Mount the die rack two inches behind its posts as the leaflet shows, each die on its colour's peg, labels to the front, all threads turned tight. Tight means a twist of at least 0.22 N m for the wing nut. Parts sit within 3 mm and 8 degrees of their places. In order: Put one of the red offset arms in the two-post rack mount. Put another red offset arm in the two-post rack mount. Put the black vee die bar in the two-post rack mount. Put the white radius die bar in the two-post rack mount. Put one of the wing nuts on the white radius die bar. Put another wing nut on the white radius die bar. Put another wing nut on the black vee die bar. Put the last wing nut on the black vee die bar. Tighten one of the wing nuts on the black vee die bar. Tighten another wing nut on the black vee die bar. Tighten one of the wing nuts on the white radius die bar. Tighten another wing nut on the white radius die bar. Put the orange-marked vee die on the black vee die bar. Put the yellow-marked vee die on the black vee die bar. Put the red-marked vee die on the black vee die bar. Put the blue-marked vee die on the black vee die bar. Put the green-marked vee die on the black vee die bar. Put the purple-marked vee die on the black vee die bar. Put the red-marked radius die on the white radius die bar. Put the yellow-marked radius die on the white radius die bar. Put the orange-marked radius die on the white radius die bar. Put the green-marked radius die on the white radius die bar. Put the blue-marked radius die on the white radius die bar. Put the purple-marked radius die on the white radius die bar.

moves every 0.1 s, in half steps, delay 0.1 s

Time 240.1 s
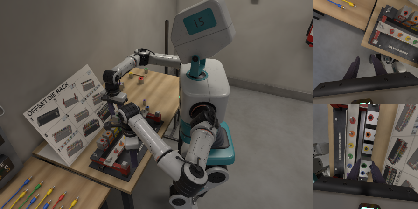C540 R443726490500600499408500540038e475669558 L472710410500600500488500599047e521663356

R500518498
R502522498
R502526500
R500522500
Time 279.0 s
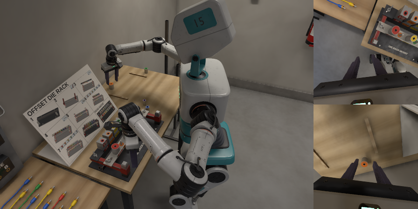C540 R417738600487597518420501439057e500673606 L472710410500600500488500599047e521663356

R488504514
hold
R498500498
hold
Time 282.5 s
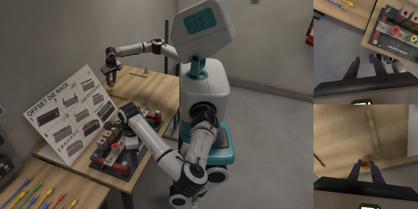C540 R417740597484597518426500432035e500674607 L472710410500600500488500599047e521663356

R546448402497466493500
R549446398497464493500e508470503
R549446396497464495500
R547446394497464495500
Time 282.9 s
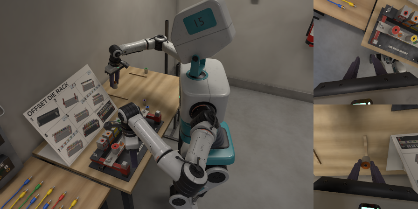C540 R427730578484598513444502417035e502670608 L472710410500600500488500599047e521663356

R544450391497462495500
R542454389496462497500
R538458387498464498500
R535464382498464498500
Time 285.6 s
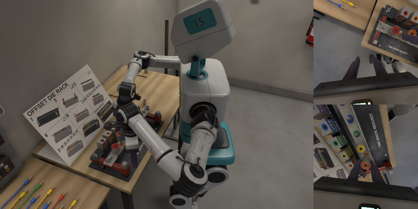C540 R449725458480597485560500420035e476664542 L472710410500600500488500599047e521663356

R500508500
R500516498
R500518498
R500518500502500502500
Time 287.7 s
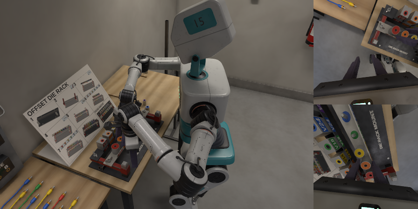C540 R449735458480597486560500420045e475669542 L472710410500600500488500599047e521663356

R501446504
R502432514500504498503
R504438537499512496500
R504456561497520495500
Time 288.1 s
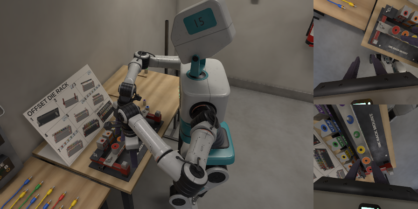C540 R450722460480597486558500419045e476662545 L472710409500600500488500599047e521663356

R508478592497528493500
R512494613497534491500
R513502622497536491500
R513502624496538489500
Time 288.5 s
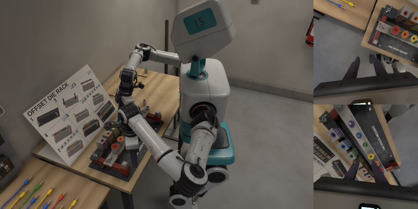C540 R451718478481597487541496409048e477661561 L472710410500600501488499599047e521663356

R514502626498538489500
R514502626498538489500
R513504624498538489500e553508600
R513504624500538490500e560504593
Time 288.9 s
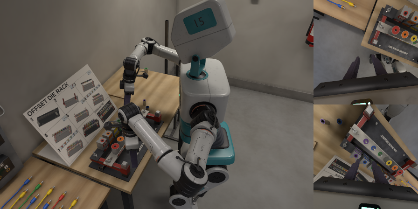C540 R454718506484598488513490401048e485663585 L472710410500600501488499599047e521663356

R515506624500538490500
R515506624499538492500
R515508624499536492500
R515510624499536492500
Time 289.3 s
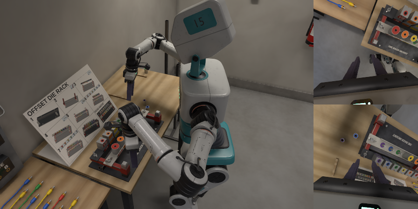C540 R457719537488599491480488403048e504667610 L472710410500600501488499599047e521663356

R517512622499538492500
R517514622501538492500
R517516622501536494500e583508539
R515516622501536494500
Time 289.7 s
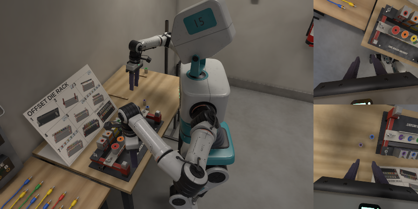C540 R461722561491599492455489411048e518670619 L472710410500600501488499599047e521663356

R517518622501536494500
R517520622501536494500
R517522620503534494500
R517522620503534494500
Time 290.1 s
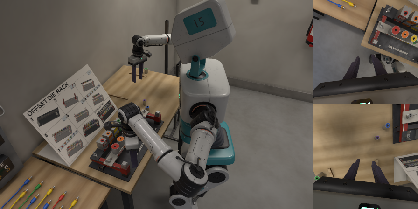C540 R465726592493600494430491429048e538674626 L472710410500600501488499599047e521663356

R519524621503536494500
R519526621503536494500
R517526620503534496500
R518524618503534496500
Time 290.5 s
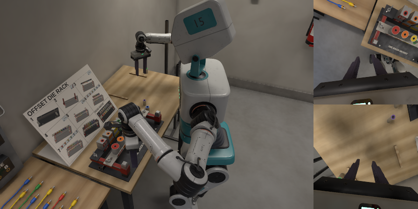C540 R469731615496600496415495448048e545675626 L472710410500600501488499599047e521663356

R517524620503536496500
R518524618505534497500
R515524608505530497500
R512520591505526497500
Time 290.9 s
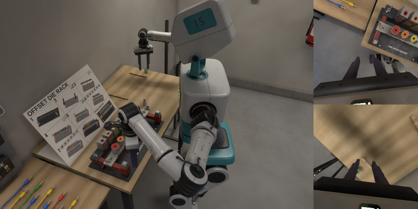C540 R473737645499600498403498476048e546676627 L472710410500600501488500599047e521663356

R508514564504520499500
R504508539504512501500
R499502518
hold
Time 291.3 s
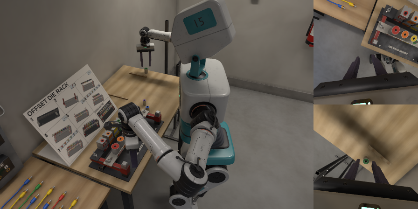C540 R475740658500600499401500488048e543676626 L472710410500600500488500599047e521663356

R498500500500500500500
hold
hold
hold
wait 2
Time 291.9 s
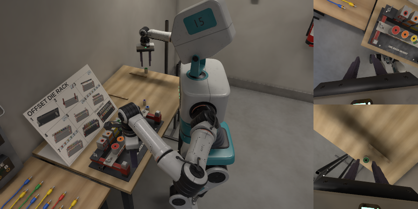C540 R475740658500600499401500488048e543676626 L472710410500600500488500599047e521663356

R498512498
R497524495
R496538497
R498548498
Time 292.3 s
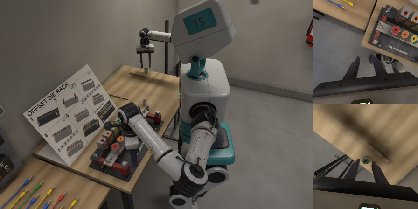C540 R474745657500600500401500488048e543677626 L472710410500600500488500599047e521663356

R498540498
R500526500
R500512500
R500504500
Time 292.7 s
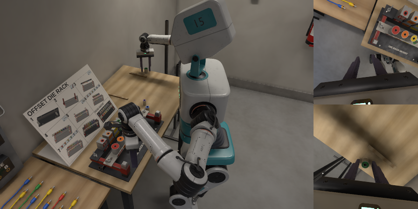C540 R474752657500600499401500488048e543678626 L472710410500600500488500599047e521663356

hold
R500500500500500500460
R500500500500500500460
R500500500500500500460
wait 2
R500500500500500500469
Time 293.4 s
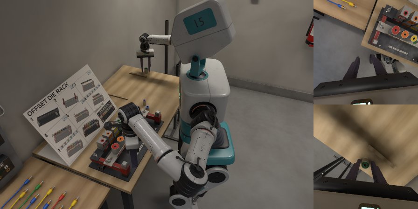C540 R474752657500600499401500488027e543678626 L472710410500600500488500599047e521663356

hold
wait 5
R500486500
R501470496
R497464479500498500500
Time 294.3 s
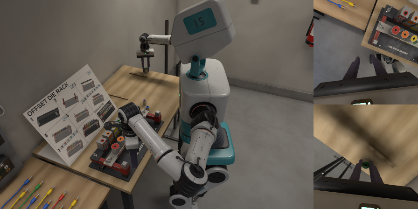C540 R474751657500600499401500488027e543678626 L472710410500600500488500599047e521663356

R495462457500494500500
R489464427500488500500
R487468401500484500500
R486468386500482500500
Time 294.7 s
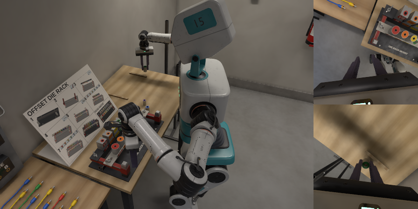C540 R473742644500600500402500482027e547677627 L472710410500600500488500599047e521663356

R485468380498482498500
R483468378496480497500
R483468378498480500500
R483466378498482500500
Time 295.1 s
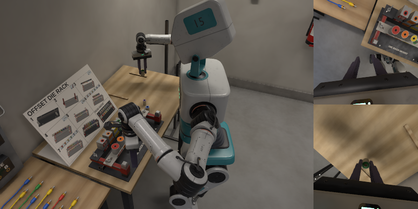C540 R469735618500600501405500468027e543676626 L472710410500600500488500599047e521663356

R483468378498482500500
R483470378498480500500e443488489 Le500500500
R485470378498480500500
R487470378498480500500
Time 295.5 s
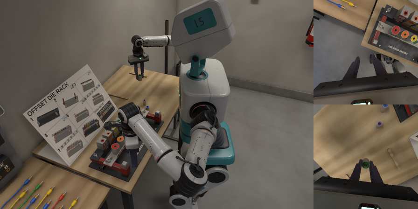C540 R466728591500600501411500454027e530675624 L472710410500600500488500599047e521663356

R487474376498480500500
R487478376498480500500
R489480377498478500500e416482454
R491484377498478500500
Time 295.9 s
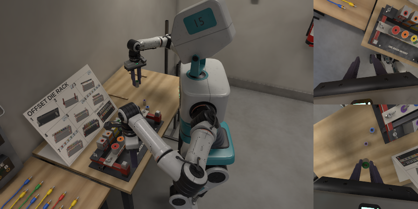C540 R463723564500600500419500441027e511672615 L472710410500600500488500599047e521663356

R491486377498478500500
R491490375498478500500
R493492375498476502500
R495494376498476502500
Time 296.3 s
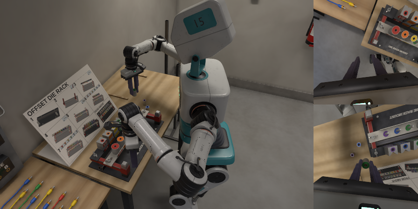C540 R462720536501600500431501428027e493669599 L472710410500600500488500599047e521663356

R495496376500476500500
R495500376500476500500e443486398
R495500376498476502500e455488400
R495498378498478502500e464490395
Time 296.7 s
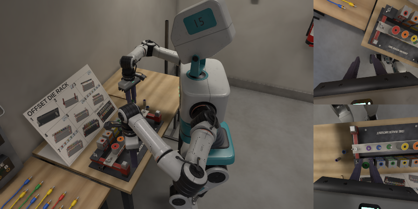C540 R461720508501600501446501416027e480667576 L472710409500600500488500599047e521663356

R496500384498478502500e474492399
R496510408498482502500
R498520437498488502500
R497528467498494500500
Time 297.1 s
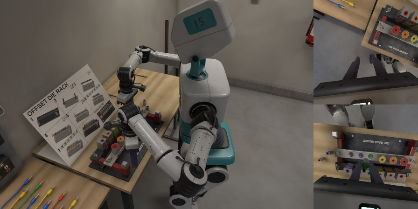C540 R460721485500600500459501409027e475666556 L472710409500600500488500599047e521663356

R498528489500496500500
R498516498
hold
hold
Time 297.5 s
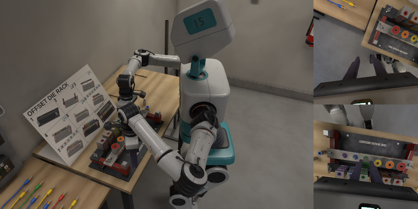C540 R460726482500600500461500408027e475668555 L472710410500600500488500599047e521663356

hold
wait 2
R500508500
R500516500
R500520502
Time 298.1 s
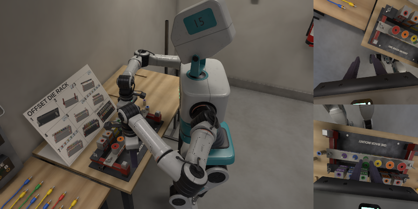C540 R460728482500600500461500408027e475669555 L472710410500600500488500599047e521663356

R500520502
R500524500
R500528500
R500524500
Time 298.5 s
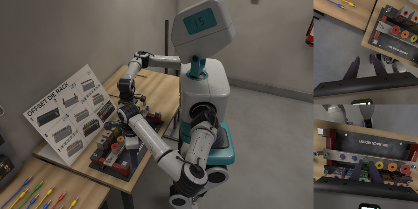C540 R460733482501600500461500408027e475672556 L472710410500600500488500599047e521663356

R500516500
R500508500
hold
hold
R500502500500500500510
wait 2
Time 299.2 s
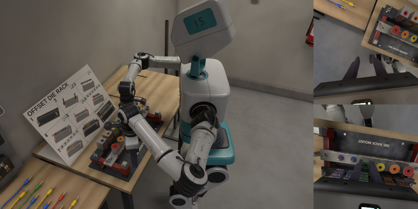C540 R460736482500600500461500408027e475674556 L472710410500600500488500599047e521663356

hold
hold
hold
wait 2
R500488500
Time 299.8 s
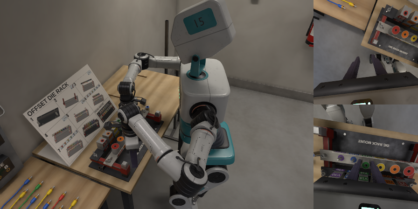C540 R460736482500600500461500408037e475674556 L472710410500600500488500599047e521663356

R500474500
R502458502
R503450509500498500507
R509464530501492496500
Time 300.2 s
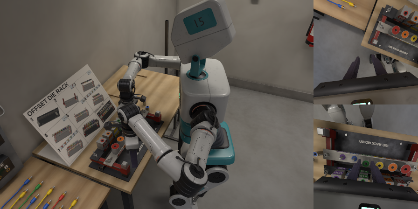C540 R460729483500600500461500408037e475669556 L472710410500600500488500599047e521663356

R516484553499486494500
R524496579500480490500
R533500598500476486500
R537500609500472486500e531496596
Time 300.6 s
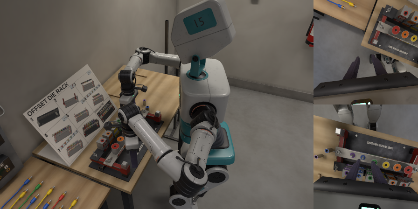C540 R465725497506600500473501404044e478671572 L472710410500600501488499599047e521663356

R539502611501470484500e540488595
R539500613501470484500e546498592
R537502611499470484500e551508587
R534512603498474486500e553498575
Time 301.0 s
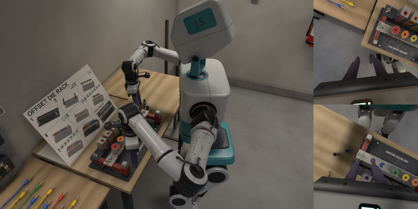C540 R473725521516599501495502400044e488670593 L472710410500600501488499599047e521664356

R529526588498478488500e550504565
R521544562500484490500e536520544
R512560536501490494500
R505550517
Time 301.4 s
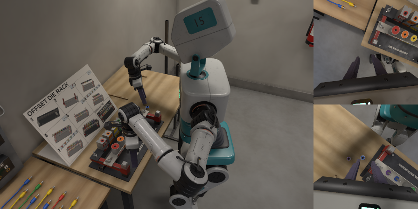C540 R478733538524597502510500401044e497674604 L472710410500600500488500599047e521663356

R501534504
R500516500500500500500
hold
hold
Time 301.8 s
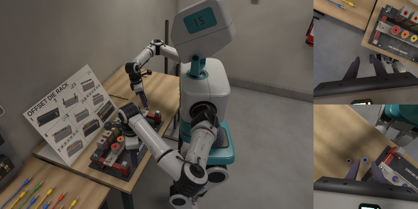C540 R479739539525597503512500401044e497676604 L472710410500600500488500599047e521663356

hold
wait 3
R502512502
R505526505
R511540506
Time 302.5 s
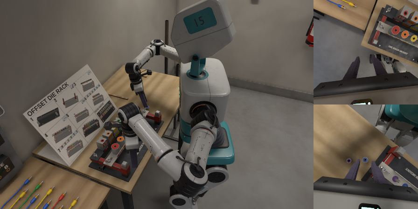C540 R479741540525597503512500401044e498677605 L472710409500600500488500599047e521663356

R514546504
R510540502
R506528499
R504512501
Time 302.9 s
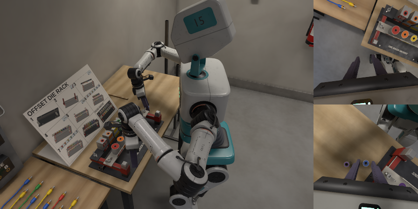C540 R481750540525597503512500401044e499681606 L472710410500600500488500599047e521663356

R502502500
hold
R498500500500500500460
R500500500500500500460
R500500500500500500460
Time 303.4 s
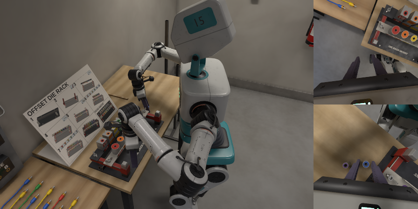C540 R482751540525597503512500401044e499681606 L472710410500600500488500599047e521663356

hold
R500500500500500500466
hold
hold
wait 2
